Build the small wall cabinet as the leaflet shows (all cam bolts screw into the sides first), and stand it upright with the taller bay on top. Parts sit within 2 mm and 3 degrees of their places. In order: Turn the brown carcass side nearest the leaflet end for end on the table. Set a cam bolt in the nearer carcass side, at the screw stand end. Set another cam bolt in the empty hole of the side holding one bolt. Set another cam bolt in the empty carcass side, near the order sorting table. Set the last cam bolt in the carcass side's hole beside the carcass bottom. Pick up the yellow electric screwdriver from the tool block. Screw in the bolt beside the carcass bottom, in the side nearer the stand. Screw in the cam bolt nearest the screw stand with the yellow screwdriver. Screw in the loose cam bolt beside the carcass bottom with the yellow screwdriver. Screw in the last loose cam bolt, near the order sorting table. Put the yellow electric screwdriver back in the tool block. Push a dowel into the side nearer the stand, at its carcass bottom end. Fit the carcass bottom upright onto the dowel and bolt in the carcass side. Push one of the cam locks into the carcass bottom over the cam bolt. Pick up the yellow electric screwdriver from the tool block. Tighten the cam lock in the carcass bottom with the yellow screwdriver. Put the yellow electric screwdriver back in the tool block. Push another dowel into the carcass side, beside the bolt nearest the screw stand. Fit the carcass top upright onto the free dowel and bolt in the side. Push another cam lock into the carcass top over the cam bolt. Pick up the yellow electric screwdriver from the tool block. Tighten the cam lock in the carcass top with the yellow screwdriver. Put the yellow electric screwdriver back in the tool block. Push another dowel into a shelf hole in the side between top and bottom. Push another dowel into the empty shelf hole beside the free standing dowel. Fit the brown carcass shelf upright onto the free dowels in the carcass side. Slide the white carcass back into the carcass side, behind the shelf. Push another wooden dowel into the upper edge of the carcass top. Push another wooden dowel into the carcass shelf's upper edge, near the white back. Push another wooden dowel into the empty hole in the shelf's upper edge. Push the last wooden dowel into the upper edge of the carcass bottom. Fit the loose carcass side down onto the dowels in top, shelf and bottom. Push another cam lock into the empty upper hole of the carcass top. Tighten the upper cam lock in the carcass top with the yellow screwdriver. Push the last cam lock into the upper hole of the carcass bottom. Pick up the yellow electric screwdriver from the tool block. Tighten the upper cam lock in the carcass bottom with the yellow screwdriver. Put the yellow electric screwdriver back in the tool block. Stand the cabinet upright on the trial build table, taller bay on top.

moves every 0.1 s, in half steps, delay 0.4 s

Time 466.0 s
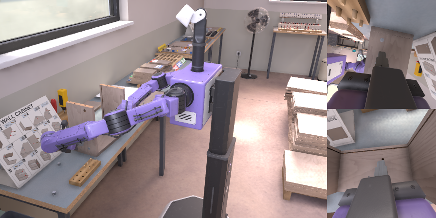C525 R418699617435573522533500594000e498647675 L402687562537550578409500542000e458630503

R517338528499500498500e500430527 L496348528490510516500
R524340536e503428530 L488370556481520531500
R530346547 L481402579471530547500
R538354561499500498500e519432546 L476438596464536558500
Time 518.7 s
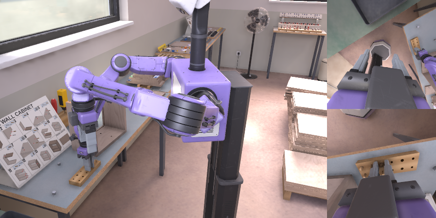C525 R416709533500600500468500405019e452596583 L442625450500600500448500586067e514575407

hold
R499464498
R499426498
R499384498e511424528
R503362501
R505348509502506499500
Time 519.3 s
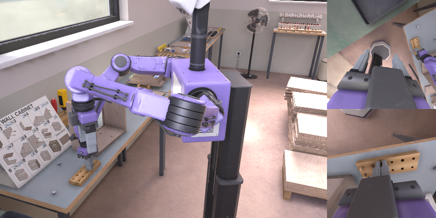C525 R416709534500600500468500405006e452596583 L442625450500600500448500586067e514575407

R510344520501514497500
R522352537501530497500
R533362557499544498500
R544384580499562498500
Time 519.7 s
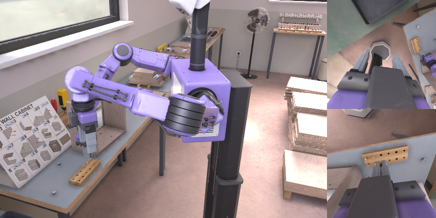C525 R416686534499600500467500405006e455580589 L442625450500600500448500586067e514575407

R550406598501574497500e577414577
R550432606501580497500
R545452610501582497500
R536470608501584497500
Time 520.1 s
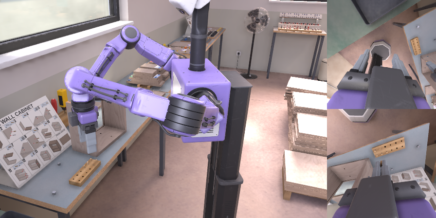C525 R420664540499600500451499413006e461566595 L442625450500600500448500586067e514575407

R530480608501584497500
R519488607502584499500
R509494608502584499500
R498500608502584499500
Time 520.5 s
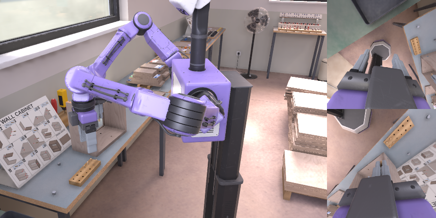C525 R428652558499600499417499445006e475552608 L442625450500600500448500586067e514575407

R488506607502584499500
R477514606502582499500
R468522604500582500500
R459538603500582500500
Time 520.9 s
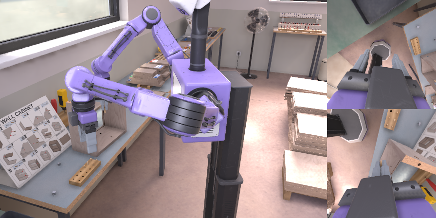C525 R431650577500600500400500492006e486546615 L442625450500600500448500586067e514575407

R453556603500582500500
R447582598502578499500
R447604590502570499500
R453626576503560501500e419580509
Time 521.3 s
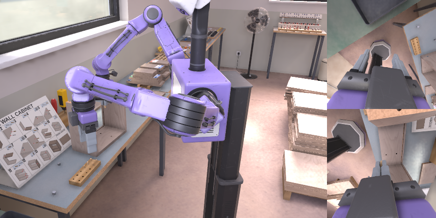C525 R427652595500600500409500541006e489545617 L442625450500600500448500586067e514575407

R460636561501548502500e422590512
R472640544501534502500e427596508
R481636531501524502500e436594503
R488616516
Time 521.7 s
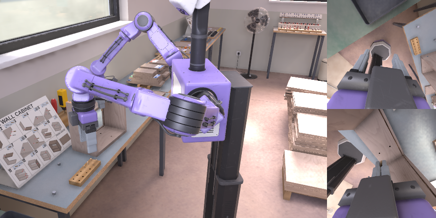C525 R418667612501600500437501578006e479552617 L442625450500600500448500586067e514575407

R494590506501506502500
R498552501
hold
hold
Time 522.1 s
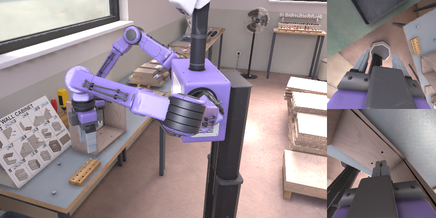C525 R413691620501600500455500589006e466568619 L442625450500600500448500586067e514575407

hold
hold
R499516498
R499530498498502501500
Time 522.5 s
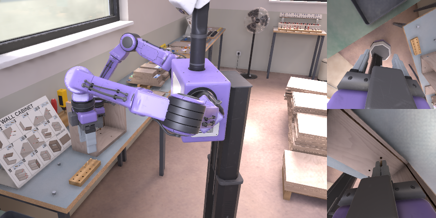C525 R412700620500600500456500590006e461577619 L442625450500600500448500586067e514575407

R499536498
R500528500
R500520500501500502500
R502514499
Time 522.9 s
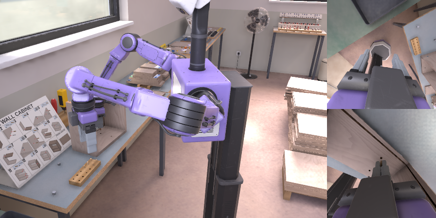C525 R412701620501600500456500590006e461577619 L442625450500600500448500586067e514575407

hold
hold
hold
R500504500
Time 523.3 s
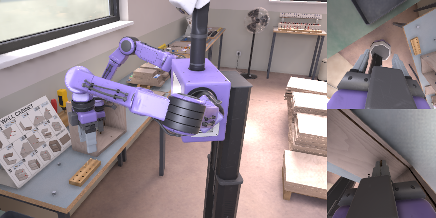C525 R412706620500600500457500590006e460581619 L442625450500600500448500586067e514575407

R500508500499498498500
R500512500
R500512500499498498513
hold
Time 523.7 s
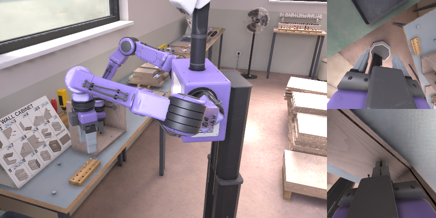C525 R412706620499600500457500590006e459582618 L442625450500600500448500586067e514575407

hold
hold
hold
R502486499
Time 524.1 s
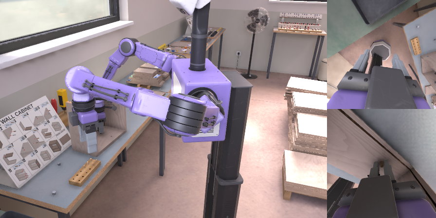C525 R412708620500600500456500590019e459583618 L443625450500600500448500586067e514575407

R500476500
R500472500
R500476500
R500484500
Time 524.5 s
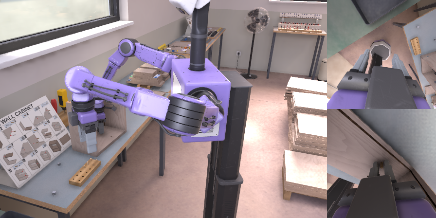C525 R412708620501600500456500590019e459583618 L442625450500600500448500586067e514575407

hold
hold
R500500500500500500481
hold
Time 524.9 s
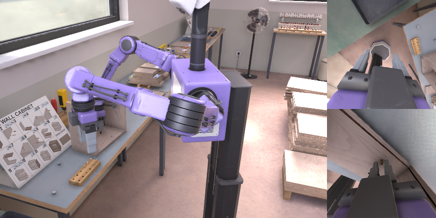C525 R412704620500600500456500590019e460580619 L442625450500600500448500586067e514575407

hold
hold
hold
R500506500
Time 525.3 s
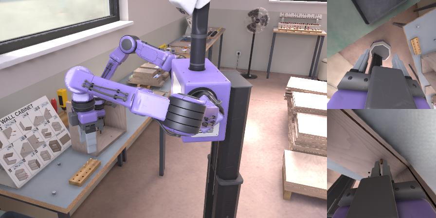C525 R412703620500600500456500590000e460579619 L442625450500600500448500586067e514575407

R500512500
R500518500
R500520500
R500524500
R500526500
hold
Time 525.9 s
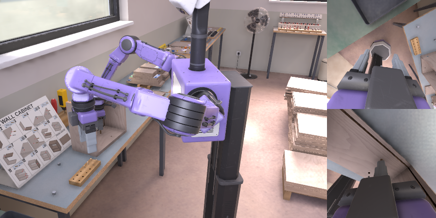C525 R412704620500600500456500590000e460580618 L442625450500600500448500586067e514575407

hold
R500518500
hold
hold
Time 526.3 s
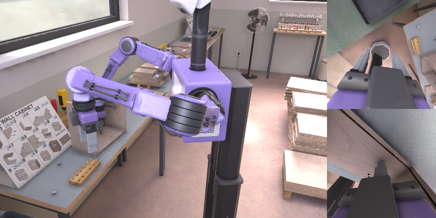C525 R412706620500600500456500590000e459582618 L443625450500600500448500586067e514575407

R501484497
R505450490
R518412463500498500500
R540394433500496500500
R567406406502490499500
R585434391504482499500
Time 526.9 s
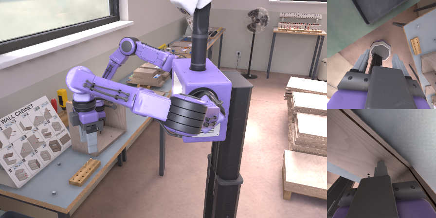C525 R413706620500600500456500590000e459582618 L443625450500600500448500586067e514575407

R599472387506472498500
R602500386506466498500
R597516381503460497500
R586524372503458497519
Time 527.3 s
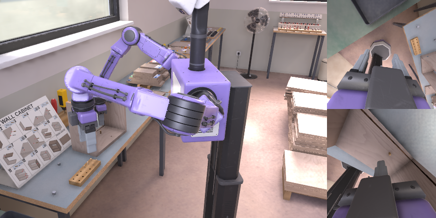C525 R418690610500600500454500589000e465566613 L442625450500600500448500586067e514575407

R557528360501456497500
R525534354501454497500
R480534355499456498500
R442534363497458497500
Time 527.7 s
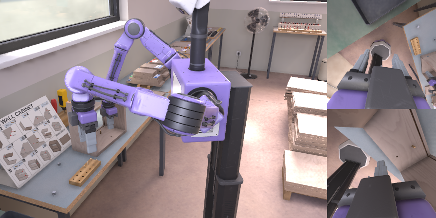C525 R435687591500600504438497578000e469556597 L442625450500600500448500586067e514575407

R411530377495462497500
R392528389494466500500
R382522405494472500500
R384518417494478500500
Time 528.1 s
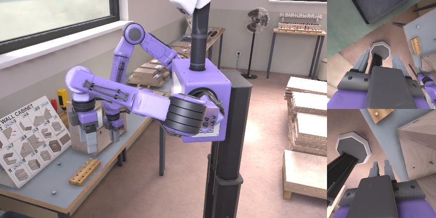C525 R441693566500600505419497559019e467559578 L443625450500600500448500586067e514575407

R400514437494484500500
R421510456494488502500
R451504478
R476500491499496503500
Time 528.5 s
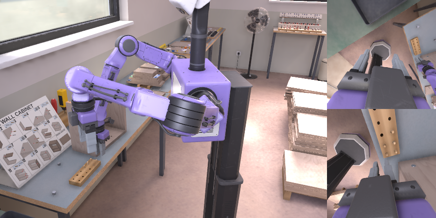C525 R424698546501600503408499540019e460573574 L442625450500600500448500586067e514575407

hold
hold
R499500503
hold
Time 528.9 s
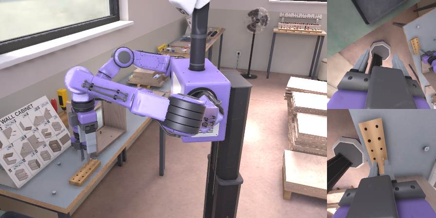C525 R410700536501600500405501532019e456585573 L442625450500600500448500586067e514575407

hold
hold
R498500501
hold
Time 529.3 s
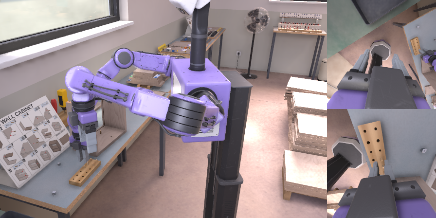C525 R409700536500600500405500532019e456586573 L442625450500600500448500586067e514575407

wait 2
R501514502
R503528503
R503536503
R503534501
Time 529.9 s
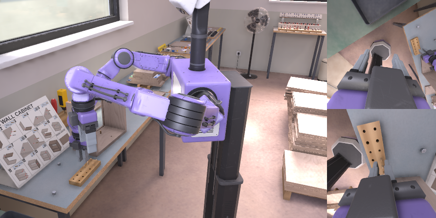C525 R409700536500600500405500532019e456586573 L442625450500600500448500586067e514575407

R500530500
R500526500
R500518500
hold
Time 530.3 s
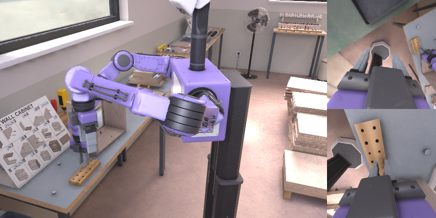C525 R409705536500600500405500532019e455590572 L442625450500600500448500586067e514575407

hold
R500500500500502500481
hold
hold
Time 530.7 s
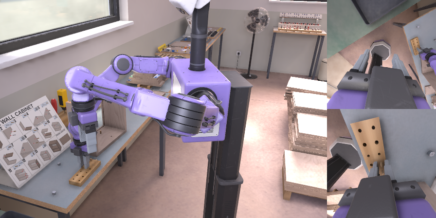C525 R409708536500600500405500532019e455592572 L442625450500600500448500586067e514575407

hold
hold
hold
hold
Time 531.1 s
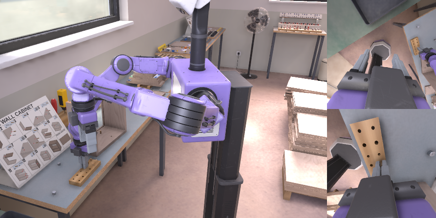C525 R409709536500600500405500532006e455593572 L442625450500600500448500586067e514575407

hold
R502500499
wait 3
R506466498500498500500
R513430496e512436511
R543398489501504502500e524398511
R576396489500512500500e541382504
R596414505500536500500e551382496
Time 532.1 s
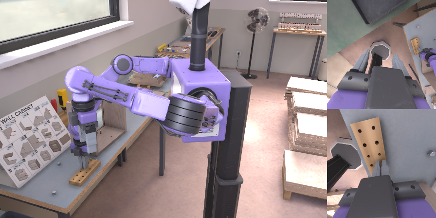C525 R409709536500600500405500532006e455593572 L442625450500600500448500586067e514575407

R599442529499558498500
R586474553501576497500
R569498566501582497500
R554510571499584498500
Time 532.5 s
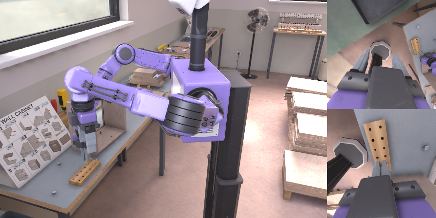C525 R415695535499600500406499534006e458578573 L442625450500600500448500586067e514575407

R546514573499584498500
R542514573499584498500
R537512572500582500500
R533512571500582500500
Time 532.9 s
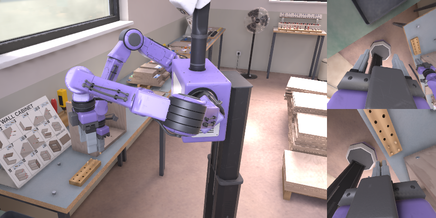C525 R430687542499600500426499568006e467563571 L443625450500600500448500586067e514575407

R527512573500582500500
R523514574500584500500
R517514574500582500500
R511514574500582500500
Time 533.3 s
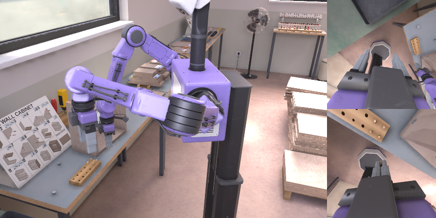C525 R438690554500600500469500595006e470559572 L442625450500600500448500586067e514575407

R504512574500582500500
R498512574501582497500
R492512574500582500500
R486512576500582500500
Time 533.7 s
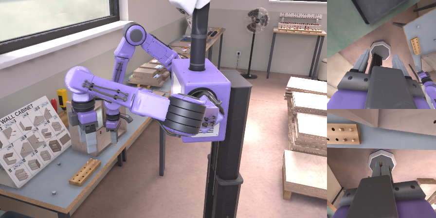C525 R442692569499600499525501597006e469558576 L442625450500600500448500586067e514575407

R482514577500584500500
R476512577500582500500
R472512576500582500500
R468512577500582500500
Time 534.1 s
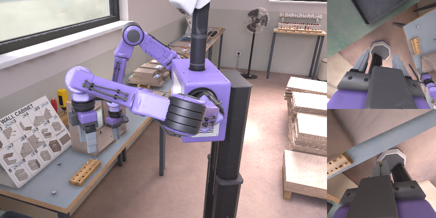C525 R442694580500600500564500577006e467559581 L442625450500600500448500586067e514575407

R465512576500582500500
R465512574502580499500
R463512570502574499500
R470510558500560500500
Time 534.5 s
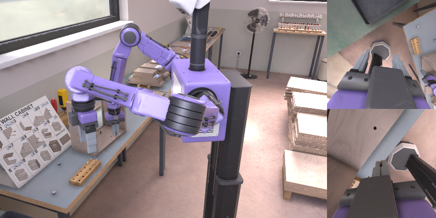C525 R438697593500600500593500536006e464562587 L442625450500600500448500586067e514575407

R476506543501546502500
R485502526501526502500
hold
hold
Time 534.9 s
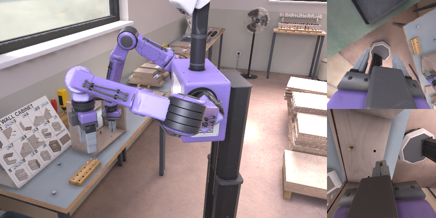C525 R432699606500600500599500488006e461567591 L442625450500600500448500586067e514575407

R501500497500500500500
hold
R500502500
R500514500
